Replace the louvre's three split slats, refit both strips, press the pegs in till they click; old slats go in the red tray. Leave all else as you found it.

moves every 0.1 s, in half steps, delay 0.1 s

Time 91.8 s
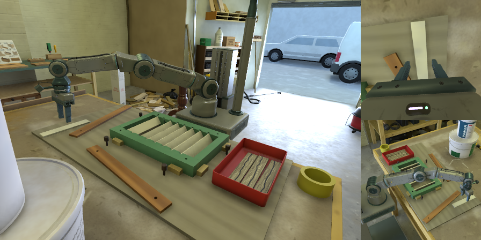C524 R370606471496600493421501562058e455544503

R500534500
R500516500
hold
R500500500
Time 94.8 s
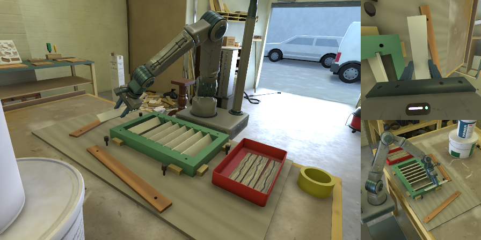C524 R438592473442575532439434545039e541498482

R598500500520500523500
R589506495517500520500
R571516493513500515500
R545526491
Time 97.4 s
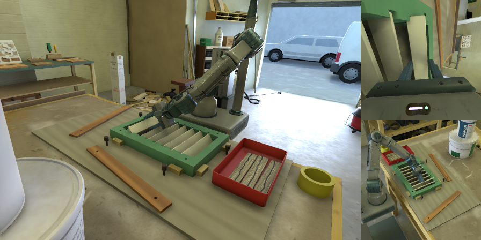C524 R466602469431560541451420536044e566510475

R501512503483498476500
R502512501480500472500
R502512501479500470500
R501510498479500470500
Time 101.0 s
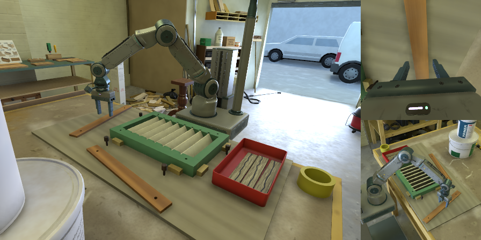C524 R406608501501600499407501536062e481505505

hold
R499512497
R499524497
R501528498
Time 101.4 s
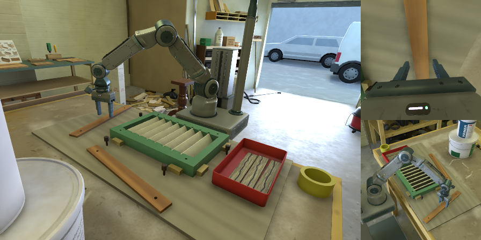C524 R406610501501600499407501536062e480506505

R500524500
R500514500
hold
hold
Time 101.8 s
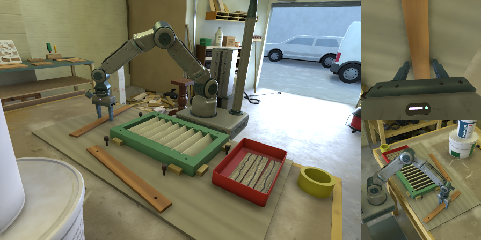C524 R406613501501600499407501536062e479508504

R500498500500500500468
hold
hold
hold
hold
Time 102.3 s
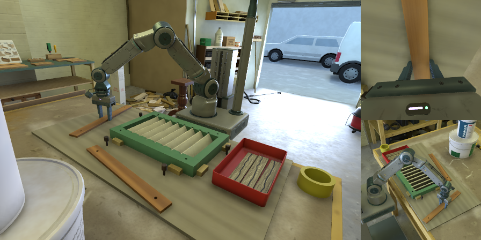C524 R406613501501600499407501536044e479508504

hold
R499482502
R499462502
R502432501
R505416498500498500500
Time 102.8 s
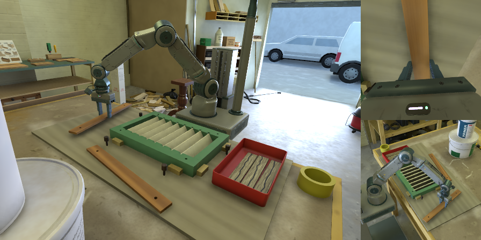C524 R406605501501600499407501536044e482505506

R523430494500492500500
R546460487500482500500
R574484481500472500500
R594494478501466498500
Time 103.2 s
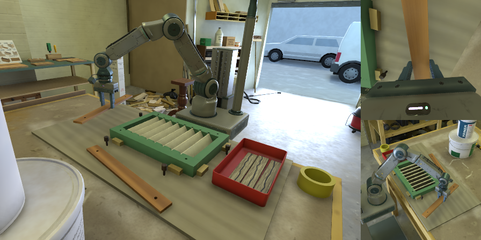C524 R415595499500600499403500524044e492496509

R602498475501464498500
R600500474500464500500e567464518
R602502475500464500500
R602500475500464500500
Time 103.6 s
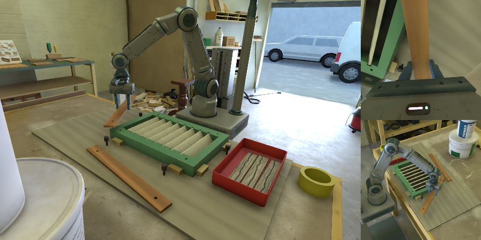C524 R438596493500600500400500497044e507488514

R602500475501464498500
R602500475499464497500
R600500474498464499500
R599498476500464500500
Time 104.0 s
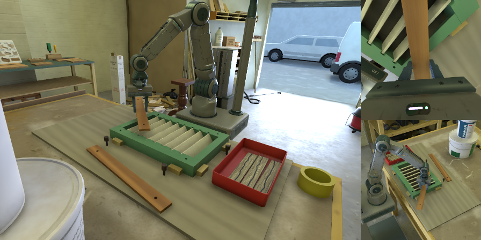C524 R460596488500600500405500469044e519482521

R602500475501464498500
R603500473501464498500
R602500475500464500500
R602500475500462500500
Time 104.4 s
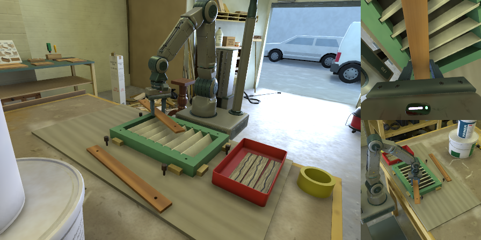C524 R482596483500600500417500444044e529480529

R602500475501462498500
R599500476499464497500
R591504478499468497500
R577508480501472498500
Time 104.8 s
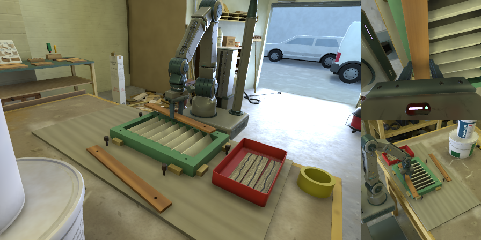C524 R503597478500600500435500424044e534479534

R547518486500482500500
R521526495
R504518500
hold
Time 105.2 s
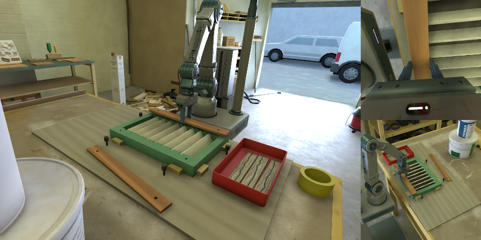C524 R510601476500600501441500419044e534479532

hold
hold
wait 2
R501502498
R500506496
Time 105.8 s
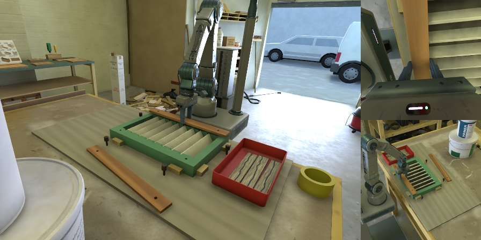C524 R510601476500600500441500419044e534479531

R499508497
R500508500500500500518
R500506500
R500502500
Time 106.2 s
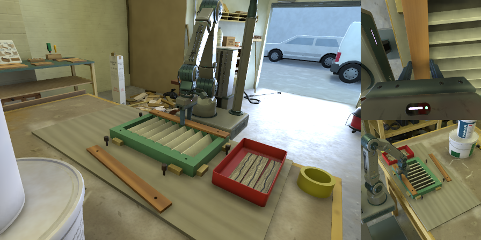C524 R510603476500600500441500419063e533479529

hold
hold
hold
R500484500
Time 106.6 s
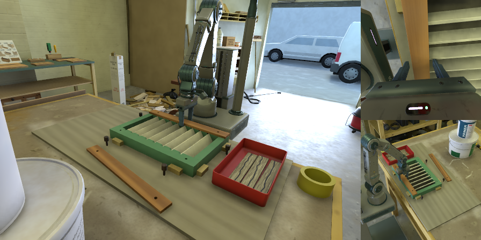C524 R510603476500600500441500419062e533479530

R497466496
R485460477
R470466454500502500500
R453482432
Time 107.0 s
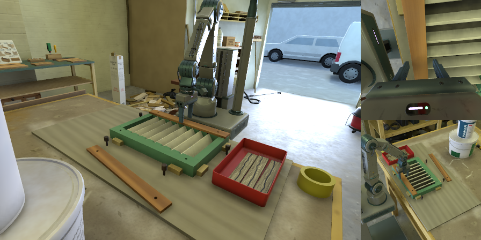C524 R507596473500600500441500419062e533479531

R444494419500504500500
R441500412500504500500
R441500412500504500500
R442500415500504500500
